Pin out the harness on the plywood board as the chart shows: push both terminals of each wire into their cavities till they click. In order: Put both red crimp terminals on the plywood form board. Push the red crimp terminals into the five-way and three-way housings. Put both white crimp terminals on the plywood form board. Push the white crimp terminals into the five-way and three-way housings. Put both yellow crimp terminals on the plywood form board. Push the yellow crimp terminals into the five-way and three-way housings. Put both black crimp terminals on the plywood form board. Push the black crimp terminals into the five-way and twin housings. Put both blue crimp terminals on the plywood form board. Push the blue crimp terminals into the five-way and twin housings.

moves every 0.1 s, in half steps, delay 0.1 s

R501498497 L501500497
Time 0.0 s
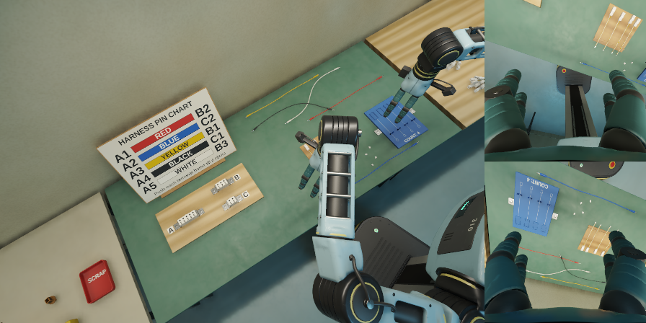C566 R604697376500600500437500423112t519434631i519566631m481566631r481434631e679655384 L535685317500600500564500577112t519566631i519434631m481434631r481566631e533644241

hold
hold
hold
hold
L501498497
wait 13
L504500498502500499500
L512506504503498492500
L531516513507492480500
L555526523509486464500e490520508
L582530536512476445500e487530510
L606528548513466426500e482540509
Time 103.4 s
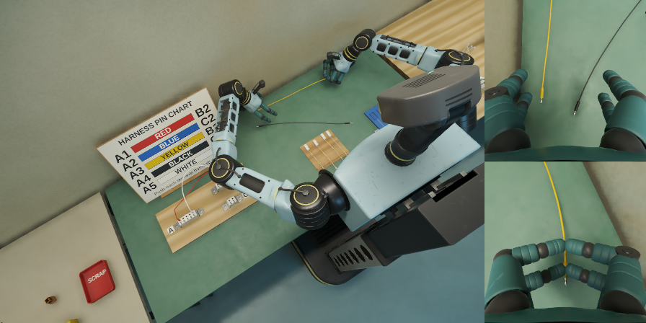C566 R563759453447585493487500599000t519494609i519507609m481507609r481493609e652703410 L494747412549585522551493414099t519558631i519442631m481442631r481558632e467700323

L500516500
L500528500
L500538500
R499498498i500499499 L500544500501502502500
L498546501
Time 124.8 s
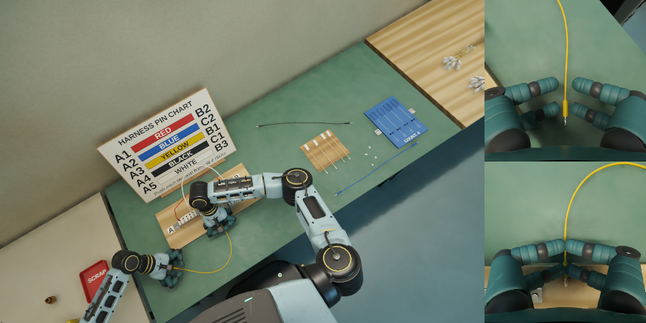C566 R453761292519593468414500449000t519494608i519507608m481507609r481493609e520709313 L416764256553585493487500401014t519515609i519485609m481486609r481514609e372700187

Lt500495500i500505500m500505500r500495500
Lt500495500i500505500m500505500r500495500
Rt500502500 Lt500495500i500505500m500505500r500495500
Lt500495500i500505500m500505500r500495500
Lt500499499i500502499m500502499r500498499
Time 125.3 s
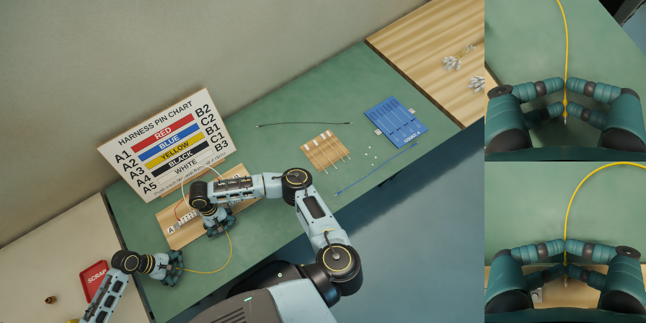C566 R453761292519593468414500449000t519494608i519507608m481507609r481493609e520709313 L416764256553585493487500401000t519507609i519492609m481492609r481508609e372700187

Rt500501499 Lm500502498r500498498
L504498498i500501498
L504492498m500501498r500499498
L504482498
L502470499
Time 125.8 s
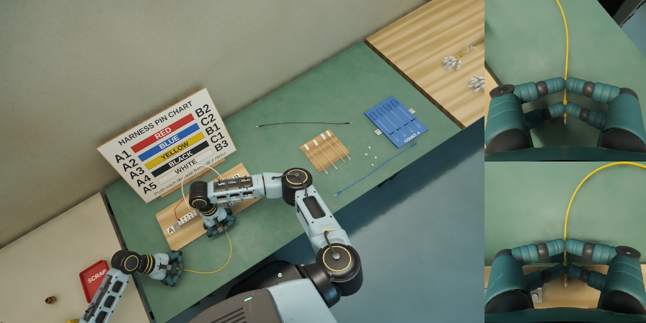C566 R453761292519593468414500449000t519494609i519507609m481507609r481493609e520709313 L416763256553585493487500401000t519507609i519493609m481493609r481507609e372700187

L502462499t500499499i500502499m500502499r500498499
L502462499
L502468499
Lt500499500
hold
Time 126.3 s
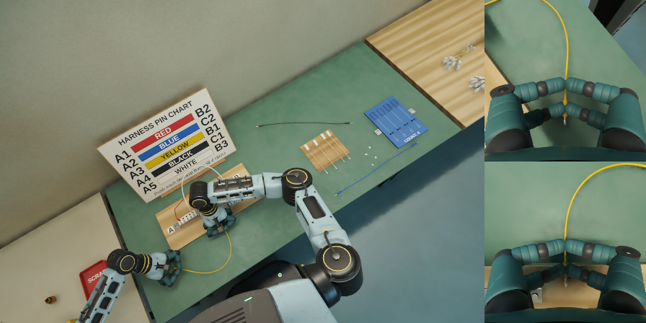C566 R453761292519593468414500449000t519494609i519507609m481507609r481493609e520709313 L416757256553585493487500401000t519507608i519493608m481493608r481507609e371698186

hold
hold
Ri500499499 L502498499
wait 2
L502492499501508502500
L503486501502516504500
L504482505504528505500
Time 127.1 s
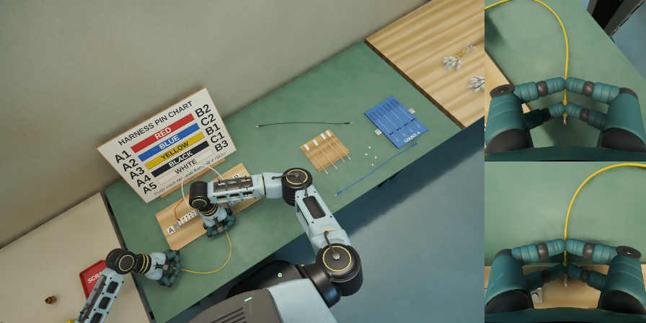C566 R453761292519593468414500449000t519494609i519507609m481507609r481493609e520709313 L416756256552585492486500401000t519507609i519493609m481493609r481507609e371698186

L505480511505538507500
L506482519506544509500
L508486525506548509500
L508494531504548509500
L508500536504548509500
